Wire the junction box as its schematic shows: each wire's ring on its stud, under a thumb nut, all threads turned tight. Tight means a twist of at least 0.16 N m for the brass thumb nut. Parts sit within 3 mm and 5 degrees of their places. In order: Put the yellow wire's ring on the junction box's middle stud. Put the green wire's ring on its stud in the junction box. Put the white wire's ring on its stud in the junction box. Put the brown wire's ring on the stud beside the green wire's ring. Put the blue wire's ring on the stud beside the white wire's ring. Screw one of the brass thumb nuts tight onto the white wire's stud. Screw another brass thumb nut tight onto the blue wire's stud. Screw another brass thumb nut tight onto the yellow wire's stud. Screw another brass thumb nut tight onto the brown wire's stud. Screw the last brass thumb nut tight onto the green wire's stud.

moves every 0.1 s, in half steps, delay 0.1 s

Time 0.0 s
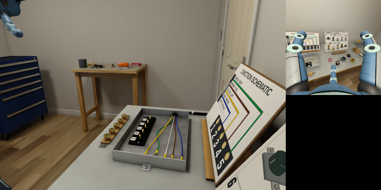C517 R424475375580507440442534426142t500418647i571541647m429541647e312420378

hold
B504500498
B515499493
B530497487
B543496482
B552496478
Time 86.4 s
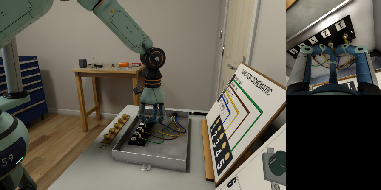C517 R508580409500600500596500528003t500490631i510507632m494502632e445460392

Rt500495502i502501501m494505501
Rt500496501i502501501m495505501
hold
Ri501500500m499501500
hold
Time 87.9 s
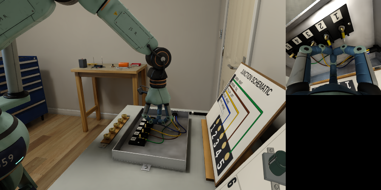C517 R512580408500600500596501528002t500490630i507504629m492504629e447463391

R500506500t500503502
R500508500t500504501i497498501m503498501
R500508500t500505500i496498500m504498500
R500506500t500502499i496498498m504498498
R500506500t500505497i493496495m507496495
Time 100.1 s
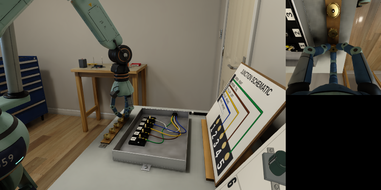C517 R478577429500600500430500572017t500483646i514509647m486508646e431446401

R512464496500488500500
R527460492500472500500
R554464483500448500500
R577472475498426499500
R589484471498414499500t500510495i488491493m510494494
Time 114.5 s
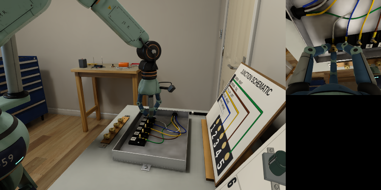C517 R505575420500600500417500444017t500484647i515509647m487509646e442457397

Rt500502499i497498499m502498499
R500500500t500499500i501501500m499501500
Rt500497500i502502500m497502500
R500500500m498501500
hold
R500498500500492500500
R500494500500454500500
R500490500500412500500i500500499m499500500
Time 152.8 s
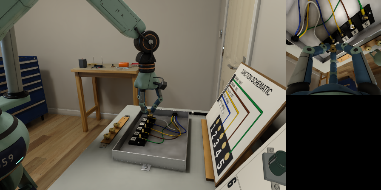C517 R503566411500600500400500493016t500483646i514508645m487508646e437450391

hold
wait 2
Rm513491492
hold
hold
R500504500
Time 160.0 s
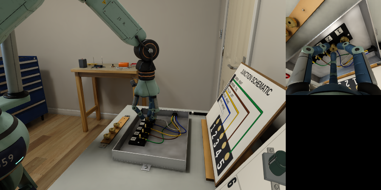C517 R502573412500600501597500523023t500481646i517509646m483510646e440453392

R500500500498388499500
R500500500500390500500
R500500500500388500500
R500500500498390499500
R500500500498388499500
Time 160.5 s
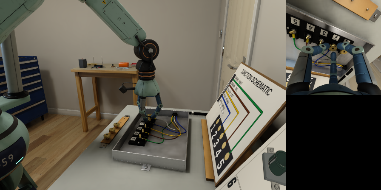C517 R503573411500600500530500595023t500480646i517509646m483510646e440453392

R500500500500388500500
R500500500500388500500
R500500500500388500500
R500500500498388499500
R500500500498390499500
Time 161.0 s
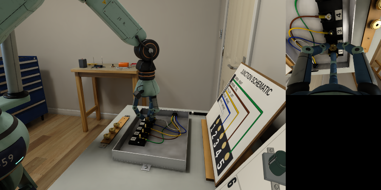C517 R503573411500600500433500574023t500480646i517509646m483510646e440453392

R500502500500390500500
R500508500500388500500
R500510500500412500500
R500504500500456500500
R500500500
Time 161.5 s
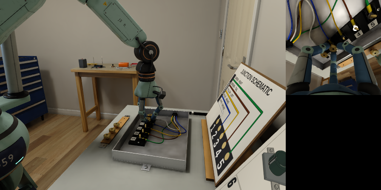C517 R502575411499600500400499493023t500480646i517509646m483510646e440454392

hold
hold
Rt500504500i496498500m503498500
hold
Rt500502500i500501500
Rt500499500i501501500m503498501
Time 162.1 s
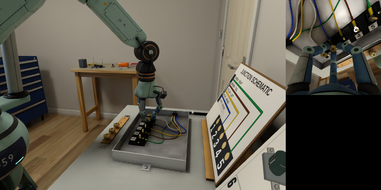C517 R503574411500600500400500492020t500482647i516509647m485509646e440454392

Rm503498501
Rt500502499i498499499m500499499
Rt500506498i493496497m504497497
Rt500507497i492495496m505497496
R500500500500524500500t500506498i494496497
R500500500500568500500t500506498i494495497m506496497
R500500500500600500500t500507497i492495496m507495496
R500500500500610500500m507494496
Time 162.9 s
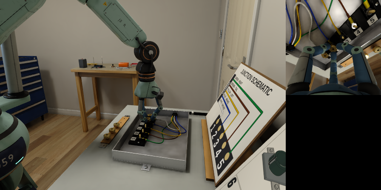C517 R503575411500600500401500515018t500482646i516509646m487508646e440454392

R498500499500610500500t500508496i490495495m508494495
R498500499500612500500t500509496i489494495m509493495
R498498499502612501500t500510496m510492494
R498498499502612501500
R498500499500612500500
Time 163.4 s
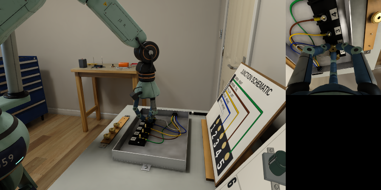C517 R503575411500600500462500593017t500483646i514508646m487508646e440454392

R498500499500610500500
R498500499502612501500
R497500501502612501500
R497500501499612502500
R497500501499612502500
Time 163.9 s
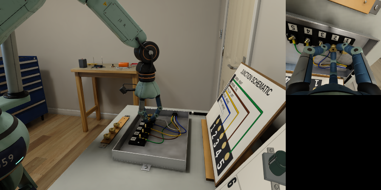C517 R503575411500600500561500579017t500483646i514509646m487508646e440454392

R497500501502612501500
R497498501502610501500
R497500501500612500500
R497500501500612500500i491492494m511491493
R497498503500612500500
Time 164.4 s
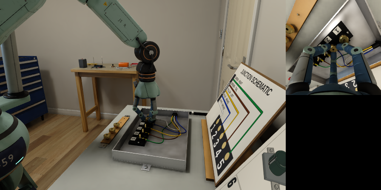C517 R503575411500600500599500488017t500484646i514509646m487509646e440454392

R499500502500612500500
R499500502500610500500
R498498504502612501500
R498498504502610501500
R499500502500612500500
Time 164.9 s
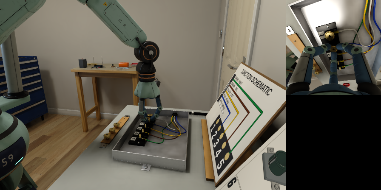C517 R502575411499600500540500408017t500484646i515509646m487509646e440454392

R499500502500612500500
R499498502500610500500
R501498503500612500500i489492494m509490494
R501500503500612500500
R500498500500586500500
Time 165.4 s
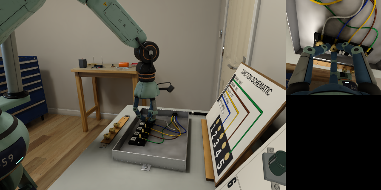C517 R502575411499600500441500419017t500484646i515509646m488509645e440454392

R500498500500544500500
Rt500507497i491495496m506491496
Rt500506497i493496497m505492497
Rt500507497
hold
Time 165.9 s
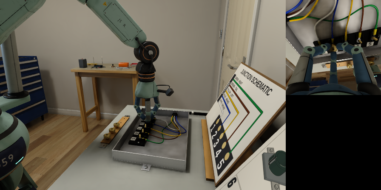C517 R502575411500600500414500448017t500483646i515509646m487508646e440454392

Rt500505498i495497498m504495497
Rt500502499i498499499m501498499
Rt500499500i501500500m499500500
Rt500498500i502501500m498501500
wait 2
R500500500500492500500
R500496500500454500500i499499500m499500500
R500492500500412500500
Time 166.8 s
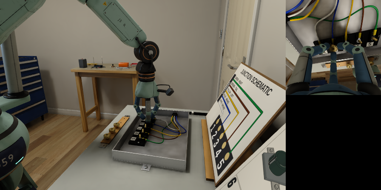C517 R502575411500600500416500446022t500480647i518510646m485509646e440454392

R500492500500392500500
R500496500500388500500m499501500
R500500500500390500500i500501500
R500502500500388500500
R500500500501388498500m499500500
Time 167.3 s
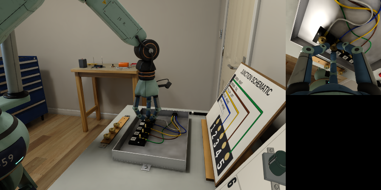C517 R502573411499600500493500400022t500480647i517509646m484510646e440453392

R500500500501390498500
R500500500498390499500
R500500500498390499500
R500500500500388500500
R500500500500388500500
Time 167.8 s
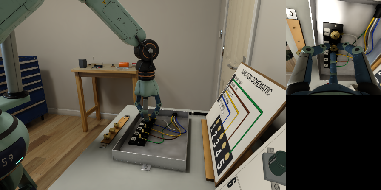C517 R503573411500600500582500443023t500480647i517510646m483510646e440453392

R500500500500388500500
R500500500500388500500
R500500500498390499500
R500500500498388499500
R500500500500390500500
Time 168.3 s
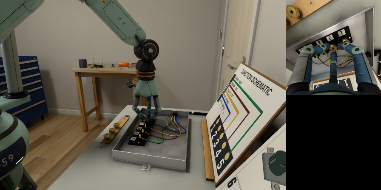C517 R503573411500600500590500543023t500480647i517510646m483510646e440453392

R500500500500390500500
R500500500498388499500
R500500500498390499500
R500500500500388500500
R500500500500390500500
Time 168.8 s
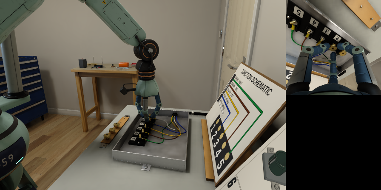C517 R503573411500600500509500600023t500480647i517510646m483510646e440453392

R500500500498390499500
R500500500498388499500
R500500500500388500500
R500502500500388500500
R500506500500390500500
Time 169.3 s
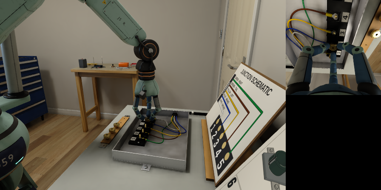C517 R503573411500600500418500558023t500480647i517510646m483510646e440453392

R500510500500396500500
R500506500500434500500
R500502500
hold
hold
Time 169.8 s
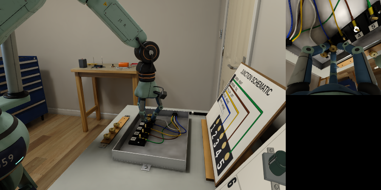C517 R503575411499600500400499492023t500480647i517510646m483510646e440454392

Rt500505500i496497500m504498500
hold
Rt500500499i496497500
Rt500499499i500500499m504498500
Rt500506498i495497497m504498498
Rt500511497i490494495m508496496
hold
Rm507496496
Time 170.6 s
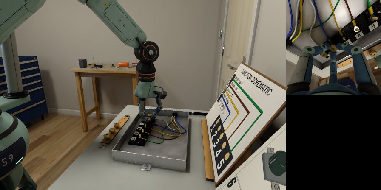C517 R503575411499600500400499492018t500483647i515509647m487508646e440454392

R498500499500524500500m507495496
R498500499500568500500
R498500499500600500500t500509496i490494495m508495496
R498500499500610500500t500510495i489493494m509495495
R498500499500612500500t500511495i488492494m511494494
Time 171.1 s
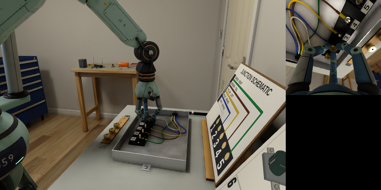C517 R503575411500600500410500544017t500483647i515509647m486508646e440454392

R497500501500614500500
R497500501502612501500
R497500501502612501500
R497500501501610503500
R497500501499610502500
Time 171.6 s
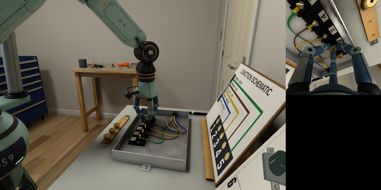C517 R503575411500600500492500600017t500483647i514508647m486508646e440454392

R497500501500612500500
R497500501500612500500t500511495m512493493
R497500501502614501500
R499500502502610501500
R499500502502612501500
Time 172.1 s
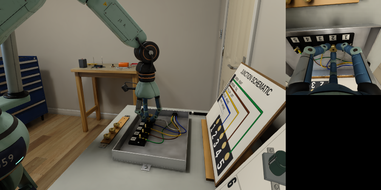C517 R503575411500600500582500557017t500483647i514508647m486508646e440454392

R497500501500614500500
R499500502500612500500
R499500502500610500500
R499500502502614501500
R499500502502614501500i487493493m512491493
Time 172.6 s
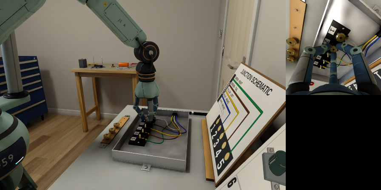C517 R503575411500600500591500458017t500484647i514509647m486509646e440454392

R499500502500610500500
R499500502500612500500
R499500502500612500500
R499500502500612500500
R499500502500612500500
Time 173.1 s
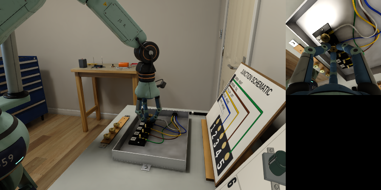C517 R503575411500600500510500401017t500484647i514510647m486508646e440454392

R500500500500612500500
R500500500500612500500
R500500500502610501500
R499500502502586501500
R498500499500542500500
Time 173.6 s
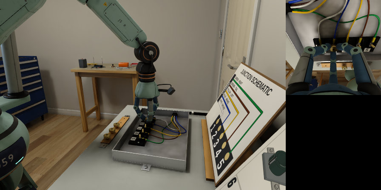C517 R503575411500600500420500440017t500484647i514509647m486507646e441454392

Rt500508496i490492494m510495494
Rt500508497i491493495m509496496
Rt500508497i492493495m508497496
Rt500504498i495497498m504498498
Rt500501500i499500500m501500500
Rt500498500i502501500m498501500
Rt500498500i502501500m498501500
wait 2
R500496500500476500500
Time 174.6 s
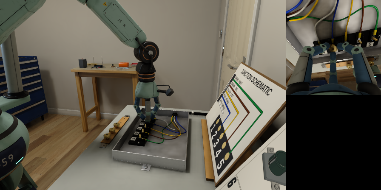C517 R502575411500600500415500448022t500480647i516510647m484508646e440454392

R502492501500432500500
R502492501500400500500
R500496500500390500500m499501500
R500498500500388500500
R500500500500390500500t500500499
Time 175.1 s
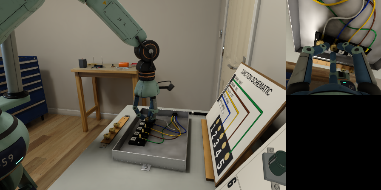C517 R503574411500600500463500407023t500480647i517510647m484508646e440454392

R500500500500390500500m500501500
R500500500501388498500
R500500500501388498500
R500500500500390500500
R500500500498390499500
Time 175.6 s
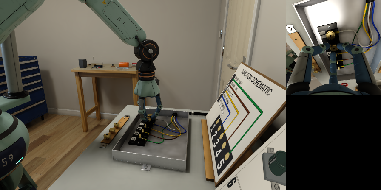C517 R503573411500600500561500421023t500480646i517510647m483510646e440453392

R500500500498388499500
R500500500500388500500
R500500500500388500500
R500500500500390500500
R500500500500388500500
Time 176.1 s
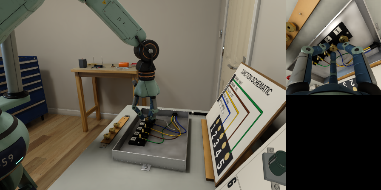C517 R503573411500600500599500513023t500480646i517510647m483510646e440453392

R500500500498388499500
R500500500498388499500
R499500502500388500500
R500500500500390500500
R500500500498388499500
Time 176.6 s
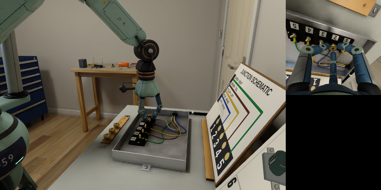C517 R503573412500600500539500592023t500480646i517510647m483510646e440453392

R500500500498388499500
R500500500500390500500
R500500500500388500500
R500500500500390500500
R500500500500388500500
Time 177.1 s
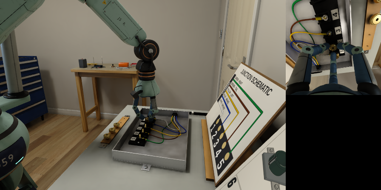C517 R503573411500600500441500581023t500480646i517510647m483510646e440453392

R500504500500388500500
R500508500498390499500
R500508500499414497500
R500504500500458500500
hold
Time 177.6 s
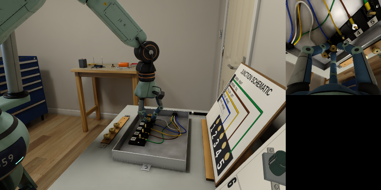C517 R503575411500600500400500497023t500480646i517510647m483510646e440454392

hold
Rt500504500i495496499m504498500
hold
Rt500504500
Rt500501500i498498499m501499500
Rt500505498i493496496m505497497
